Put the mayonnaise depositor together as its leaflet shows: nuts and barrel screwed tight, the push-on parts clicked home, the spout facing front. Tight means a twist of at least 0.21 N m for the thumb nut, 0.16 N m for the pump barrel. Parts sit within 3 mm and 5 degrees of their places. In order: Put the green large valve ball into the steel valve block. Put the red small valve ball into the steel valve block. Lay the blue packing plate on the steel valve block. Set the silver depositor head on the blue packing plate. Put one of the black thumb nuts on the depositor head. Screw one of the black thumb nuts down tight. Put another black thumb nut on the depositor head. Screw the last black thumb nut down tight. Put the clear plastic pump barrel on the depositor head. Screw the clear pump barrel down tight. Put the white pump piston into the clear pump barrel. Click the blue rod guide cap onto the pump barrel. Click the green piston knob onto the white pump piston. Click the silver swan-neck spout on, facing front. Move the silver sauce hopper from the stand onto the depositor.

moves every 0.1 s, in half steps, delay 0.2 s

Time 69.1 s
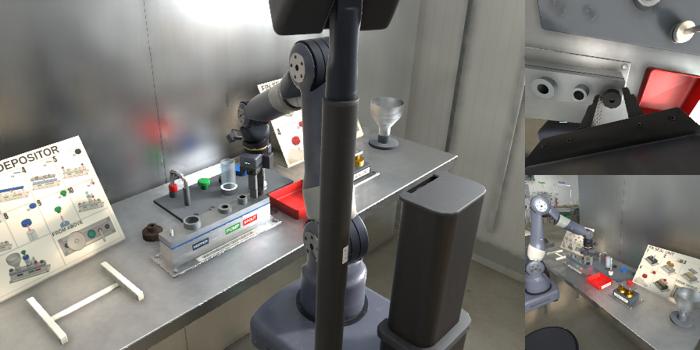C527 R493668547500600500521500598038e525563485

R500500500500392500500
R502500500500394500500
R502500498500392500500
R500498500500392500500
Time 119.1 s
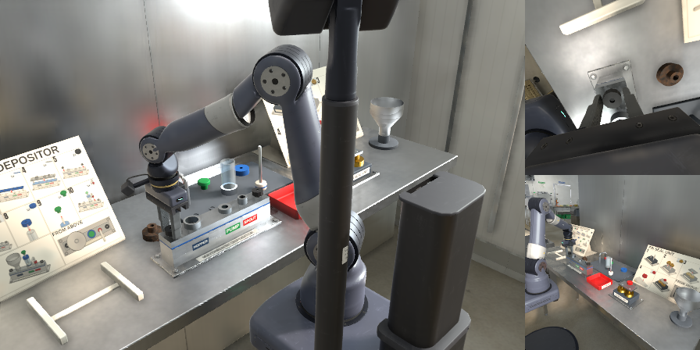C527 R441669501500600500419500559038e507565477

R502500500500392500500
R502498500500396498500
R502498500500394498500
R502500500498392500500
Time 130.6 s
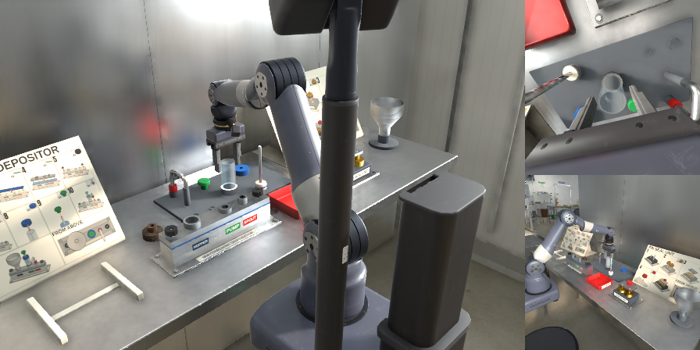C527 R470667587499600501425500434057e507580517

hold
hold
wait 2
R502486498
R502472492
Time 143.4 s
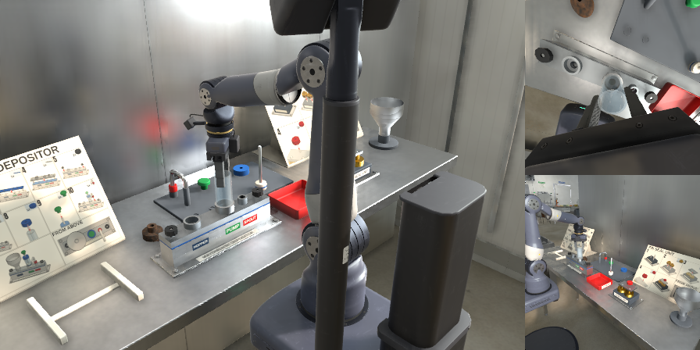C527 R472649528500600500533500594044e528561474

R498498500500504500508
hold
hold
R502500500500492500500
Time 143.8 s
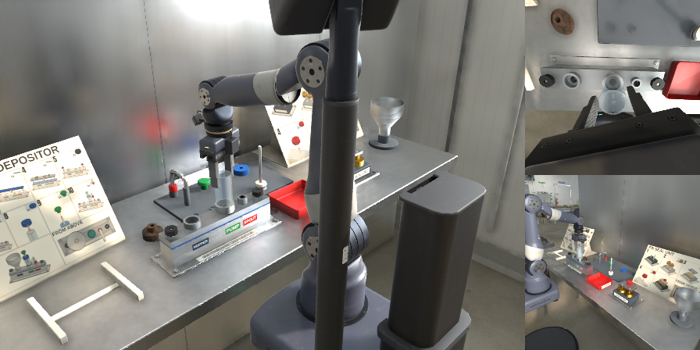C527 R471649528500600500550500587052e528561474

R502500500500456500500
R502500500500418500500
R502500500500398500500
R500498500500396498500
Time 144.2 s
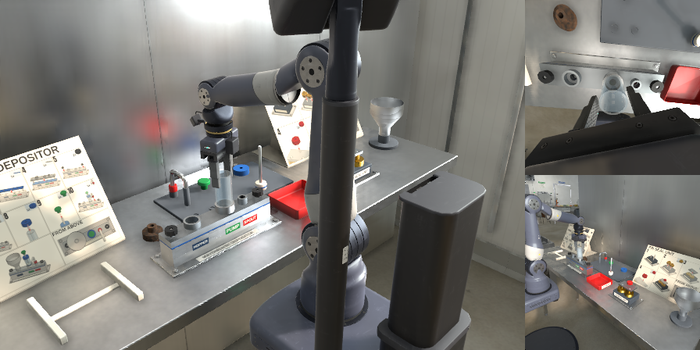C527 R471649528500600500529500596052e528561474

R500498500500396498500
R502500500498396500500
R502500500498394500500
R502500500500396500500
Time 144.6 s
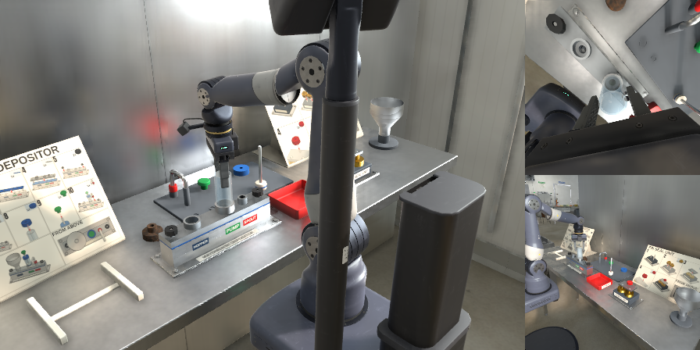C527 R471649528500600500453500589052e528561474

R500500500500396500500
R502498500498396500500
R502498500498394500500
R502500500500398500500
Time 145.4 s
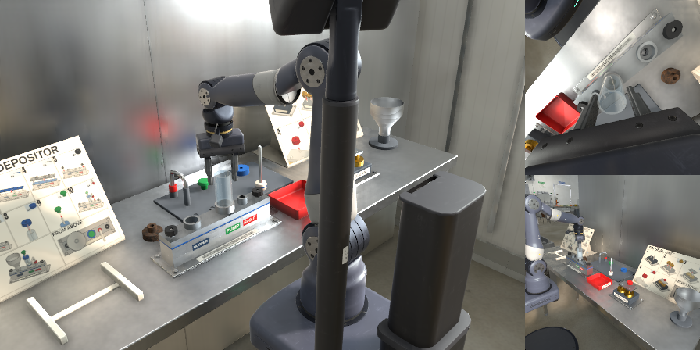C527 R471649528500600500411500454052e528561474

R502498500500394498500
R502498500500396500500
R502500500500396500500
R502500500498396500500
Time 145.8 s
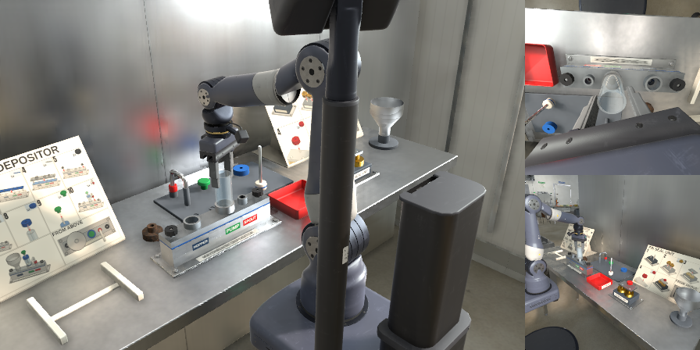C527 R471649528500600501470500405052e528561473

R500500500498396500500
R500500500500398500500
R502500500500398500500
R502498500500398500500
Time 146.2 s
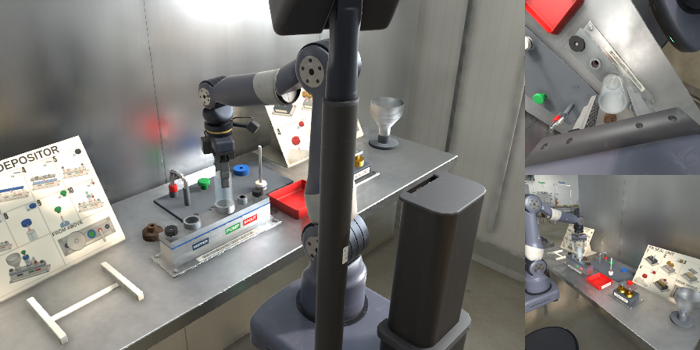C527 R471649528499600500546500411052e528561474

R500498500500396500500
R500500498500402500500
R502500500500438500500
hold
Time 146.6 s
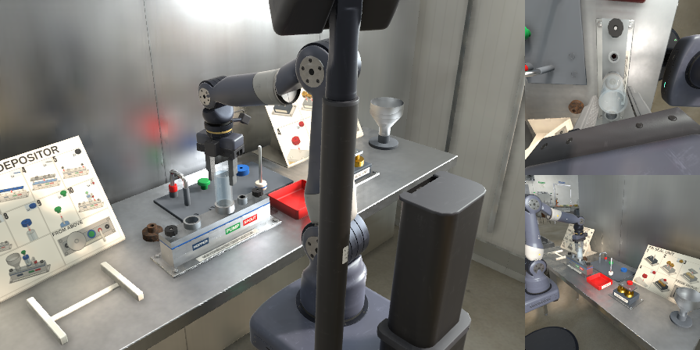C527 R471649528499600500595500469052e528561474

hold
R500500500500500500500
R500500500500500500482
hold
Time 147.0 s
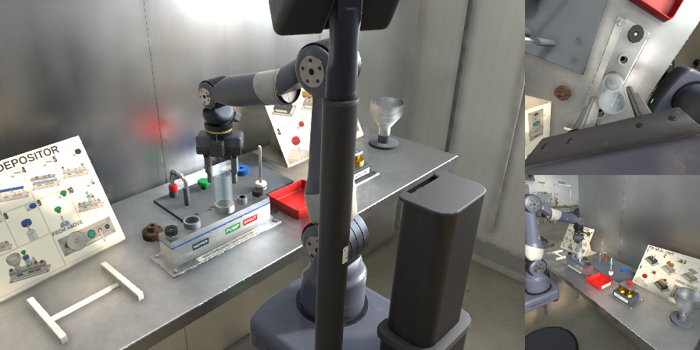C527 R471649528500600500599500486052e528561474

hold
hold
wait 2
R498498500502544500500
R498500500502588500500
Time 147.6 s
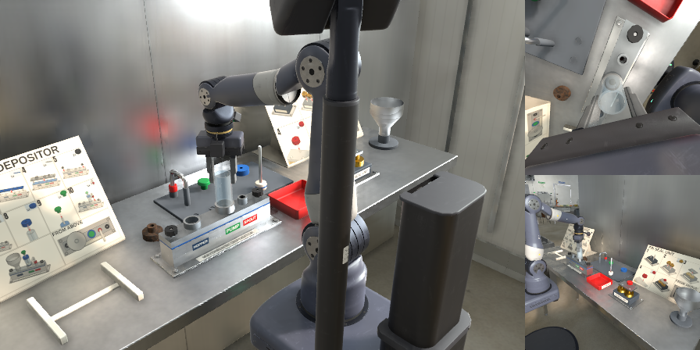C527 R472649528500600500599500486044e528561474

R498500500502604500500
R498500500502608500500
R500500500502606500500
R500500500502606500500
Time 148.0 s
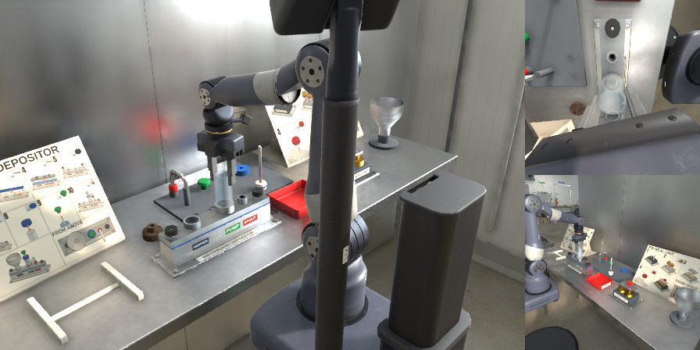C527 R472649528500600499573500432044e528561474

R500500500502608500500
R498500500502608500500
R498500500502606500500
R500500500502606500500
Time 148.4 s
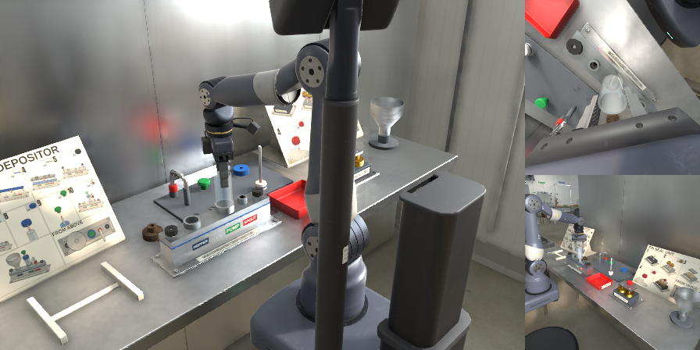C527 R472649528500600499503499400044e528561474

R500500500502606498500
R500500500502608498500
R500500500502606498500
R500500500502604498500
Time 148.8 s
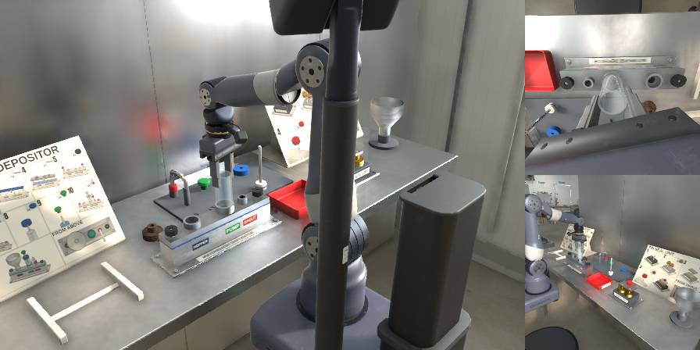C527 R472649528499600499430499428044e528561474

R500500500502604498500
R498500500502608498500
R498500500502606498500
R498500500500604498500
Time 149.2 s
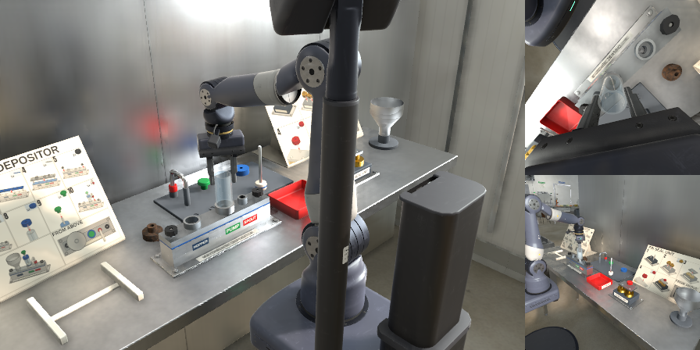C527 R472649528499600500400499499044e528561474

R498500500500606498500
R498500500500606498500
R498500500500606498500
R498500500500606498500
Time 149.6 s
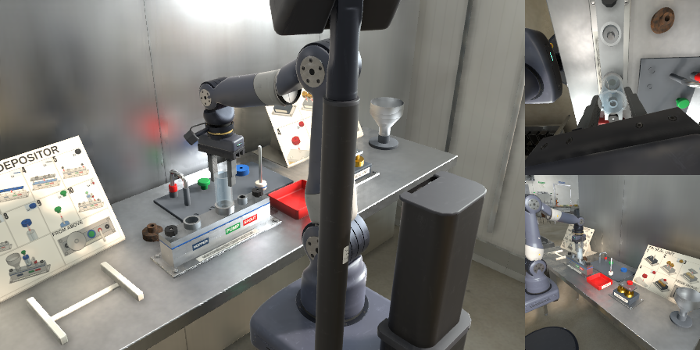C527 R472649528499600500429499570044e528561474

R498500500500606498500
R498500500500600500500
R498500500500564500500
R498500500500524500500
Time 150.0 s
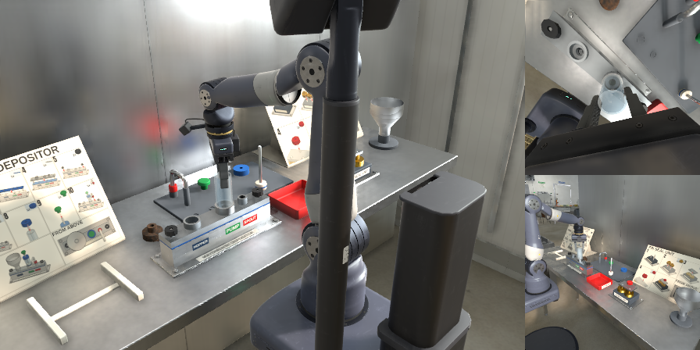C527 R472650528500600500500500600044e528561474

hold
hold
R500500500500502500515
hold
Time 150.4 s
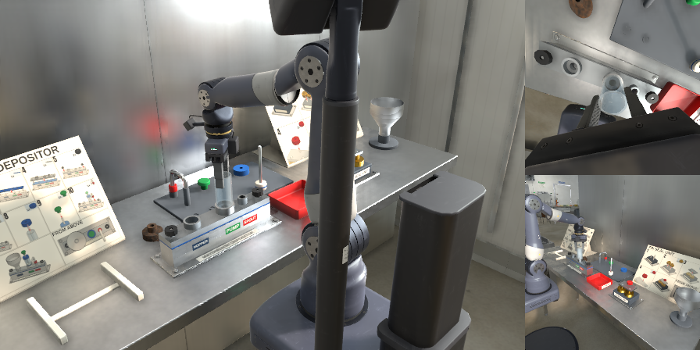C527 R471650528500600500517500598044e527561474

hold
hold
hold
hold
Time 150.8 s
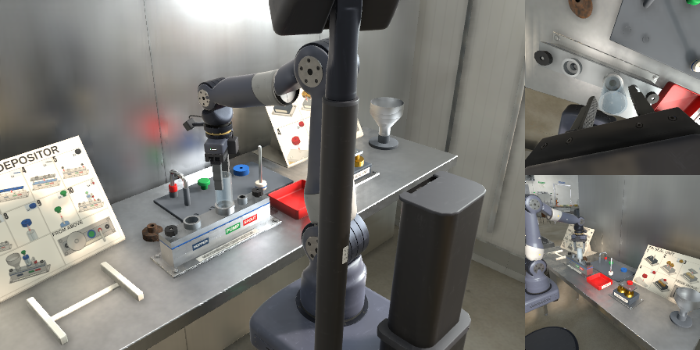C527 R471650528500600500518500598059e527561474

R502486498
R504470501
R504454509500492500500
R508448520500480500500
R517460538500458500500
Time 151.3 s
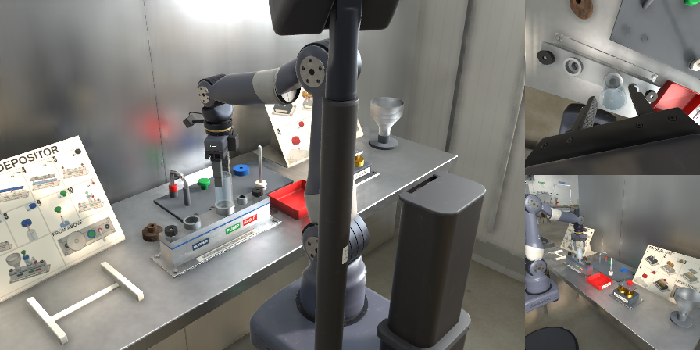C527 R472645528500600500518500598059e528561473

R524480556500436500473
R529498573500420500500
R529508579500412500500
R531512581500410500500
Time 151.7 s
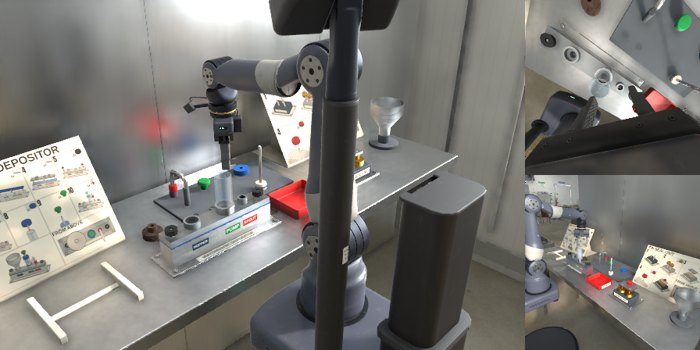C527 R475638538500600500480500598053e527561477

R531512581500408498500
R531512581500408498500
R531514579500408500500
R531514579500408500500
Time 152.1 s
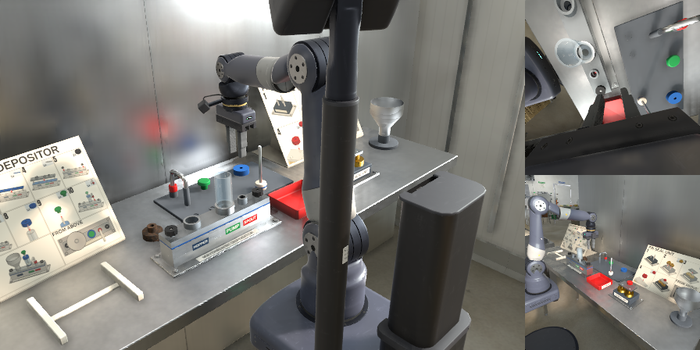C527 R482641556500600500422500563032e523564488

R533514580500408500500
R533514582500406500500
R531514579500408500500
R528514575500414500500
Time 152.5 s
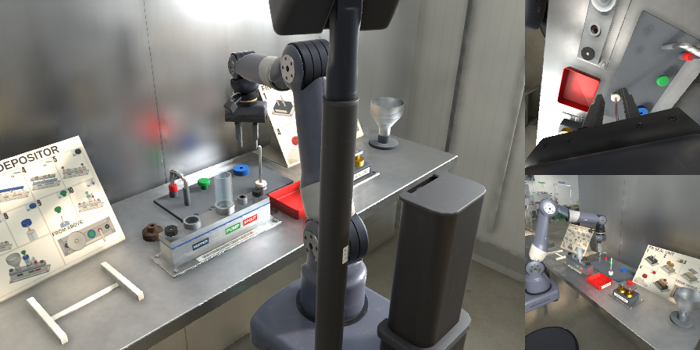C527 R489644573500600499400500500032e520568500

R526514566502424500500
R519514547502444500500
R513510527500464500500
R506504511500484500500
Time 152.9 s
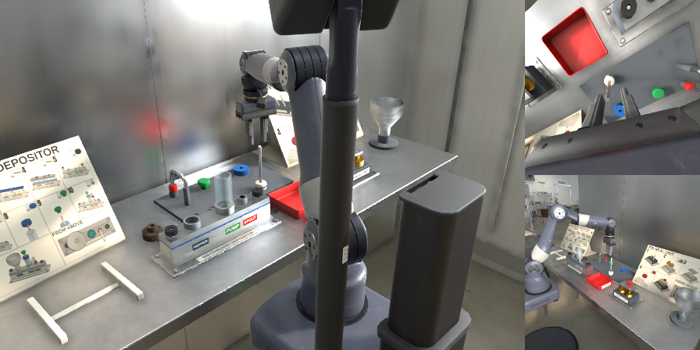C527 R494647589500600500418499443032e520573512

hold
hold
hold
hold
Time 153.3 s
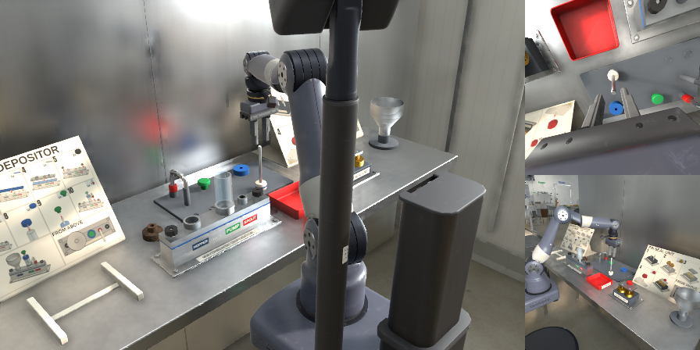C527 R496648591500600499425499434032e520574513

hold
hold
R500498498
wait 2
R500508498
R498520498
R496534499502500500500
R498542500
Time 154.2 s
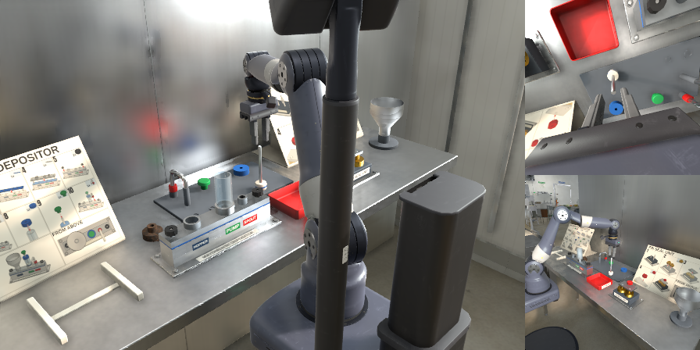C527 R495649591500600499424499434032e520574513

R500536498
R500524498
R500510498
hold
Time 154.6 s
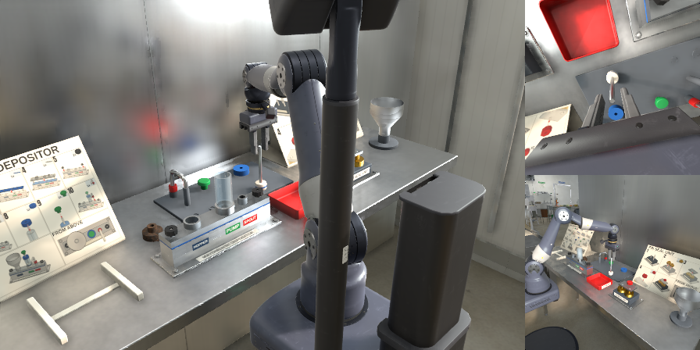C527 R495657591500600500424500434032e519575515

hold
R502498500500500500468
hold
R500500498
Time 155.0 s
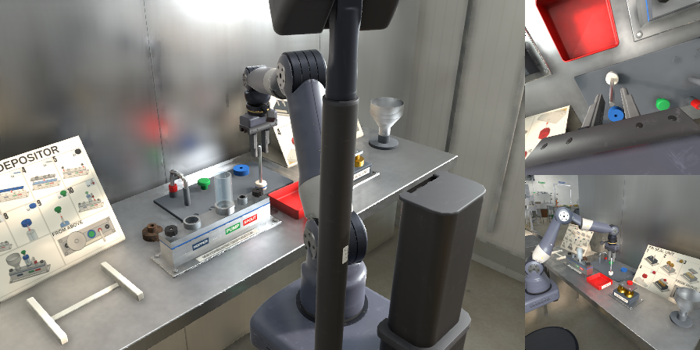C527 R495658591500600500424500434029e519575515

hold
hold
hold
hold
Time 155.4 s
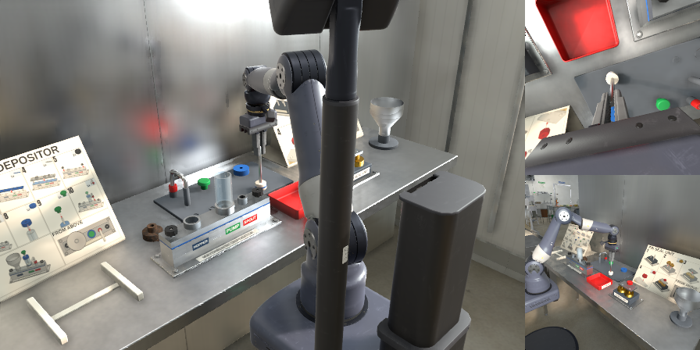C527 R495658591500600500424500434009e519575515

hold
R500484498
R500466492
R492444476
R486430457
R480426437
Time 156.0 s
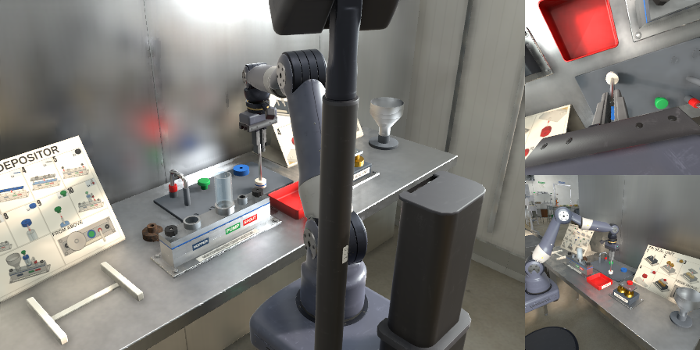C527 R494653590500600500424500434009e519573512

R475428422
R472430415
R472432415
R470432415
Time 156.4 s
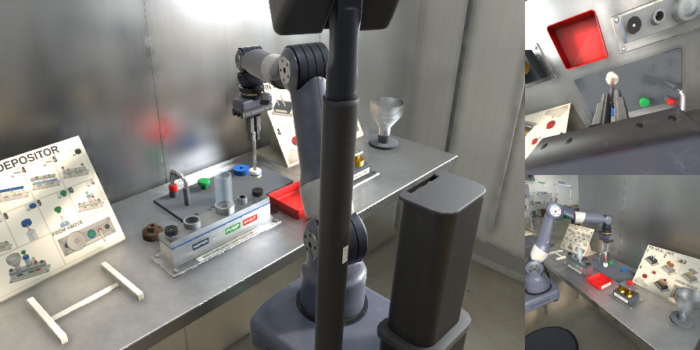C527 R489638576500600501425500434009e521567497

R470432415
R472432415
R472432415
R470436413
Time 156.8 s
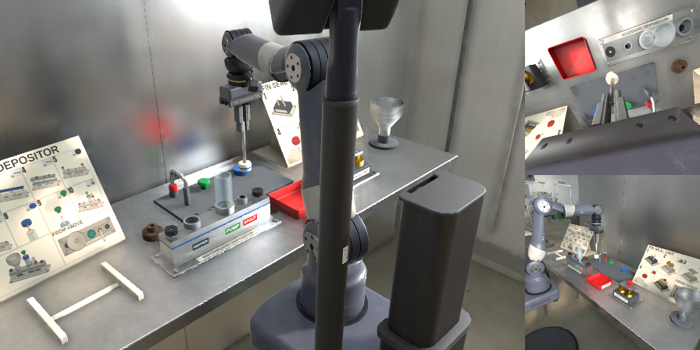C527 R482624558500600501425500434009e525563483

R470444413
R470462415
R473482421500498500500
R479498441
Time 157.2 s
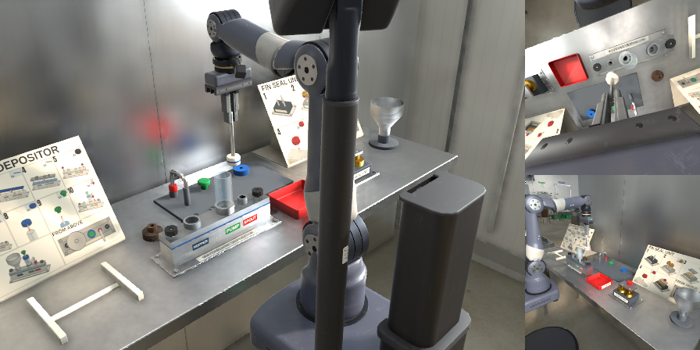C527 R476611539500600500425500434009e529561474

R488506465
R495506485
hold
hold
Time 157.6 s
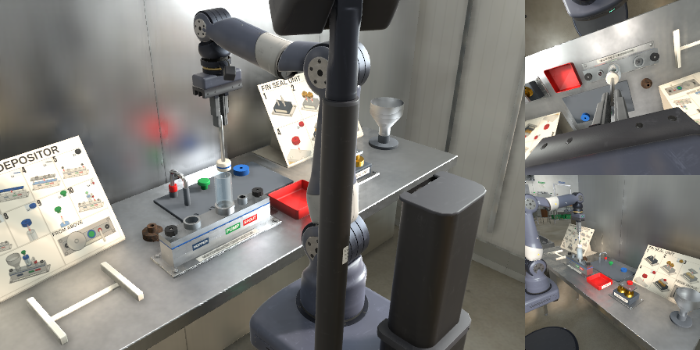C527 R472611528500600500425501434009e532561470

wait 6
R502500502
hold
hold
hold
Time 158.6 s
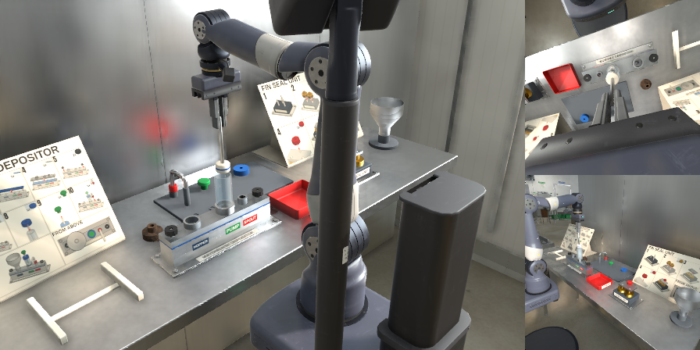C527 R472611528500600500425500434009e531561470

R500502500
R500506502
R498512502
R500518500
R500526500
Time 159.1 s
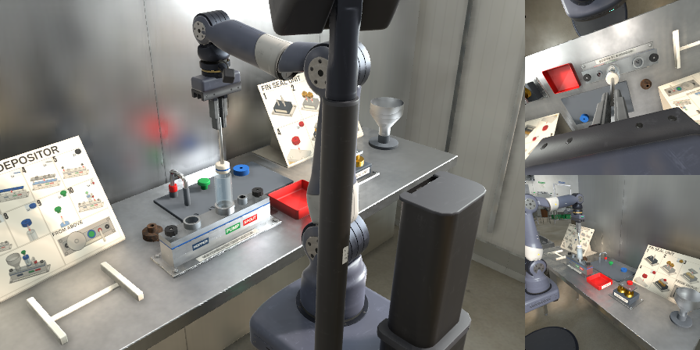C527 R471612528500600500425500434009e531561470

R500536500
R502548500
R502556500
R502558500
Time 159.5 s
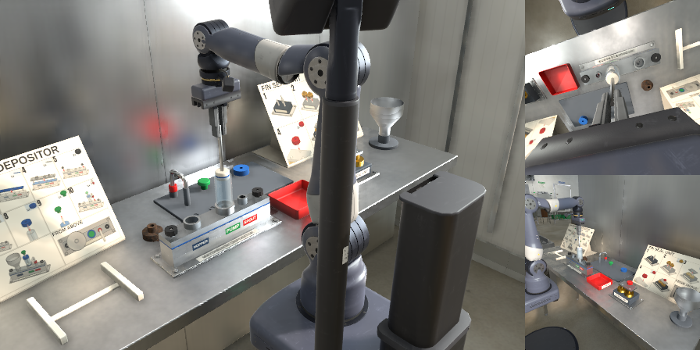C527 R471619528500600500425500434009e531561470

R500558500
R500552500
R502544500
R502528500
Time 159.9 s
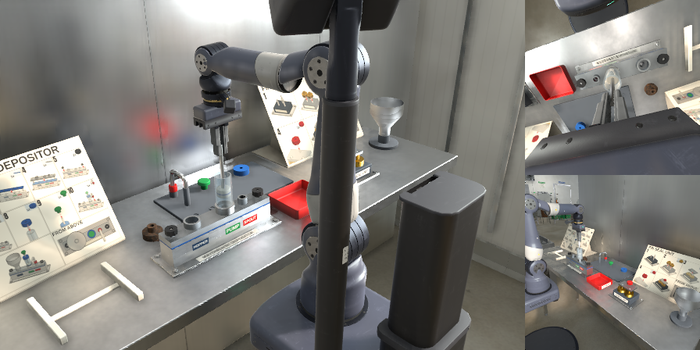C527 R471632528500600500425500434009e530561471

R500514500
R500506500
hold
hold
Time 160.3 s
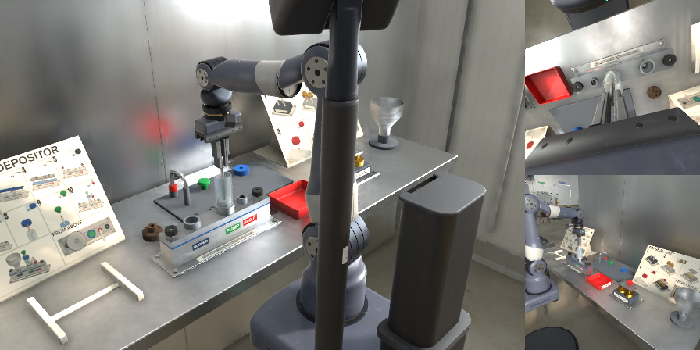C527 R471638528500600500425500434009e530561472

R502502500500500500516
hold
hold
hold
hold
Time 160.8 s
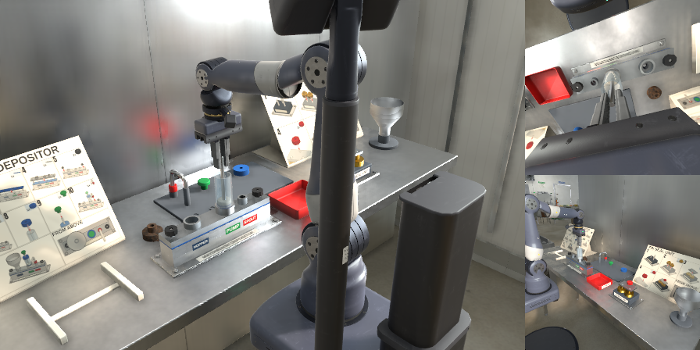C527 R471638528500600500425500434022e530561472

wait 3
R500486500
R502470502
R502454509
R502444519
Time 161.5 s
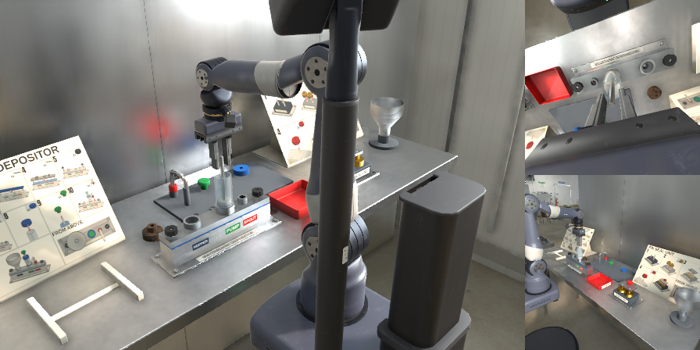C527 R471636528500600500425500434025e530561471

R504460544
R507490569500500500540
R508520585500500500540
R509542591500500500540
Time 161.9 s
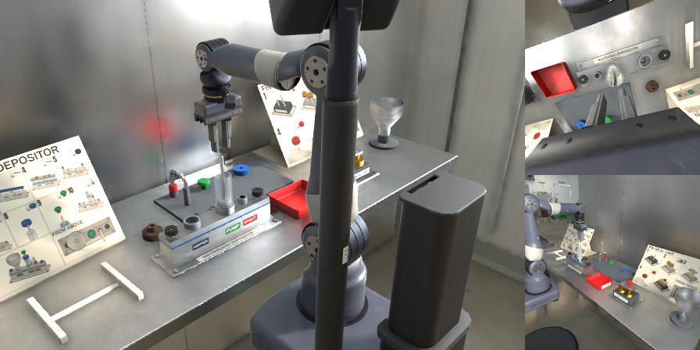C527 R472627535500600500425500434025e527561475

R508554593500500500534
R508560593
R507560591
R507560591
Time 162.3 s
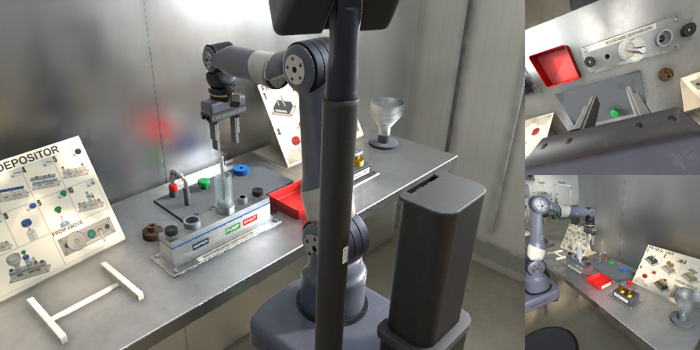C527 R473636555500600500425500434061e519565489

R509560591
R509560591
R507560589
R507560591
